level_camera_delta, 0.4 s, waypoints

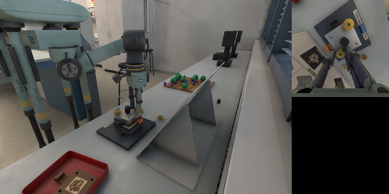R -38 274 508, 0 100 0, -40 0 92, 29. Base. Camera 386, 0 42 91, 100 1 0

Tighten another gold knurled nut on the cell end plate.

R499500500499564500492 B500500500
